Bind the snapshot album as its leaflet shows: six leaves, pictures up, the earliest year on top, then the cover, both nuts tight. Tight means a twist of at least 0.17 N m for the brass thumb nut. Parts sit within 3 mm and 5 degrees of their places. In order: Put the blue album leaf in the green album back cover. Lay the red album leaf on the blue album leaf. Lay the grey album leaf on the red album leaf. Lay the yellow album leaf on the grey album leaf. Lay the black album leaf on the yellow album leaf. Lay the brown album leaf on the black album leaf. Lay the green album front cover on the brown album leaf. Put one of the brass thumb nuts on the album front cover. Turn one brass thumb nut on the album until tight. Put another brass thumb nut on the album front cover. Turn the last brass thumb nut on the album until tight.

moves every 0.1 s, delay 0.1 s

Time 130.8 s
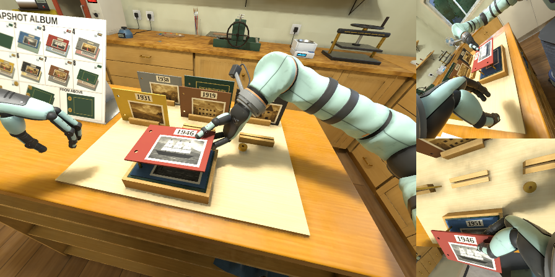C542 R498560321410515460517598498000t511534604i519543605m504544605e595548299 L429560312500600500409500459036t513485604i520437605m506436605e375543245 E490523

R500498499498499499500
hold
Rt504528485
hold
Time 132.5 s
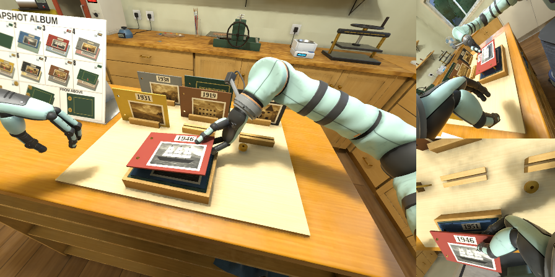C542 R498564321411516458521598494000t511534604i519543605m504544605e593549300 L429560312500600500409500459036t513485604i520437605m506436605e375543245 E490523

hold
R501501500500500498500t502515494i498491496m501493496
R500503500499499497500t501500500i500499500m500499500
R500502499499499497500t500499500i500501500m500501500
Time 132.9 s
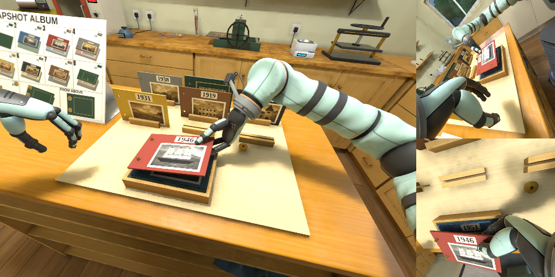C542 R498565321411518457523597493000t511533604i519543605m504544605e593549300 L429560312500600500409500459036t513485604i520437605m506436605e375543245 E490523

R500501499500500497500t500499500i500502500m499502500
R501499499t500499500i500502500m499502500
R503498498500500500500t500498500i500503500m499503500
R506497498t500492500i500509500m500509500
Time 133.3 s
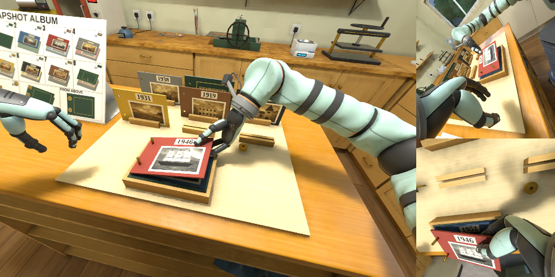C542 R498566321412520457526596493004t512530604i519546605m503547605e592548300 L429560312500600500409500459036t513485604i520437605m506436605e375543245 E490523

R509498498t501489500i500513500m501512500
R515499497i501511500m502510500
R520499496
R525498497
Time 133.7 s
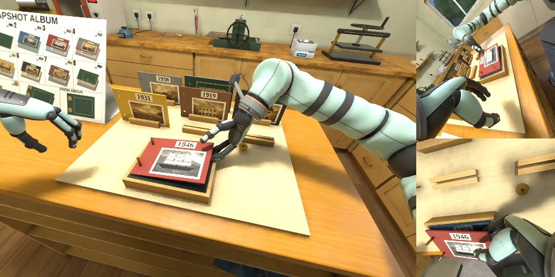C542 R503565320412520457525596493026t512520604i519558605m504559606e595548299 L429560312500600500409500459036t513485604i520437605m506436605e375543245 E490523

R526495499501500500500
R513488507507499499500
R497481514514498499500
R489477517518498499500
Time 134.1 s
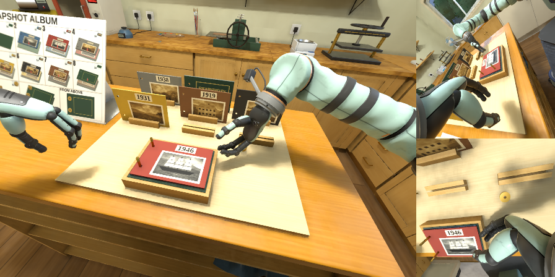C542 R510562323412524458526597501028t512519604i520559605m505560605e600545295 L429560312500600500409500459036t513485604i520437605m506436605e374543245 E490523

R489477517518498499500
R490477516518498499500
R490476517519498499500
R490477517519498499500
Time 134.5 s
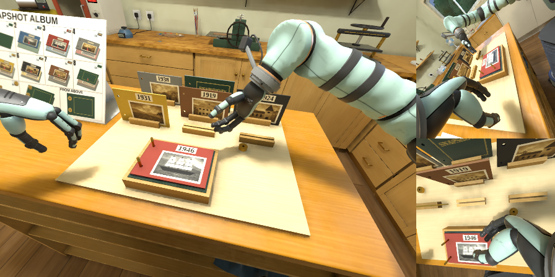C542 R506553331414536463527592528028t512519604i520559605m505560605e595539297 L429560312500600500409500459036t513485604i520437605m506436605e375543245 E490523

R490478518518499499500
R489480520518499499500
R488482521519499499500
R487484525519499499500
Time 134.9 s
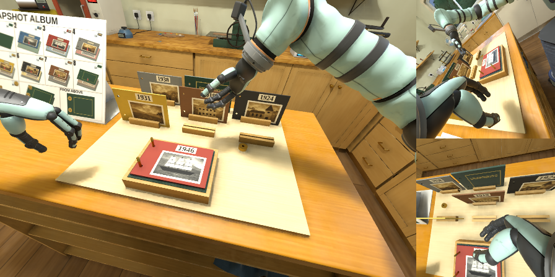C542 R500544341417548474528578556028t512519604i520559605m505560605e588531299 L429560312500600500409500459036t513485604i520437605m506436605e375543245 E490523

R486488528518498499500
R484492531518498499500
R483495535519499500500
R482496537519499500500
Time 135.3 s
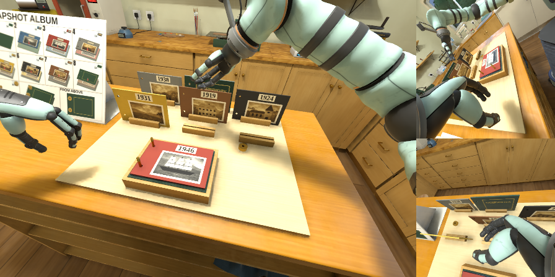C542 R494540354418555483527562574028t512519604i520559605m505560605e581529302 L429560312500600500409500459036t513485604i520437605m506436605e375543245 E490523

R482497537519499499500
R482498537519499499500
R482498538519499500500
R482498538519499500500
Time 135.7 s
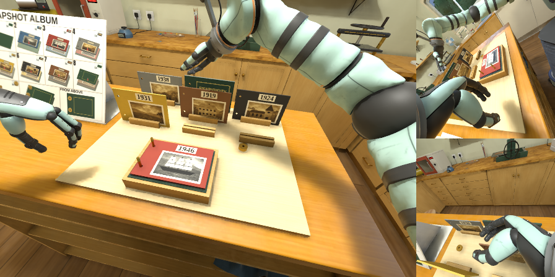C542 R485540374420559498524536590028t512519604i520559605m505560605e567531305 L429560312500600500409500459036t513485604i520437605m506436605e375543245 E490523

R482499537520499500500
R484506532520499500500
R486514527518499500500
R491520518515499500500
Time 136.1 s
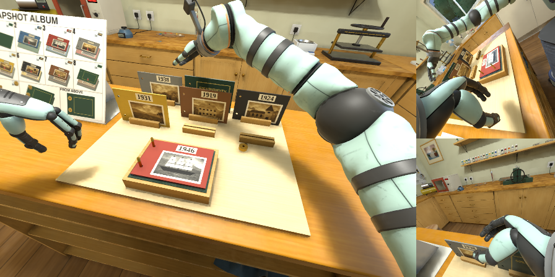C542 R478541388420559511522512597028t512519604i520559605m505560605e558534306 L429560312500600500409500459036t513485604i520437605m506436605e375543245 E490523

R496522508512500500500
R499514502507500500500
hold
hold
